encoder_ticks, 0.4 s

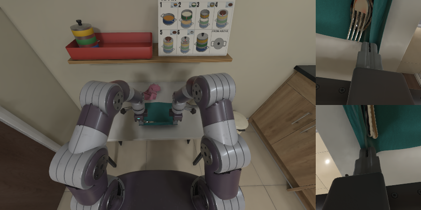R joints -11 30 9 105 0 35 -78, 447 -112 51, 0 0 -100, 100 -1 0, 2. L joints -12 17 34 89 0 40 -78, 443 106 53, -1 0 -100, -100 0 1, 1. Torso joints 565. Base. Head 0 48. Camera 21 0 689, 67 0 -74, 0 -100 0
1920,2392,2151,3246,2049,2448,1155,2,1908,2242,2437,3059,2048,2508,1164,1,565,0,0,2048,2047,2594

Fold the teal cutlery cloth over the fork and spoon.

1928,2433,2136,3186,2042,2482,1153,0,1917,2292,2412,3001,2042,2541,1161,0,565,0,0,2048,2047,2594
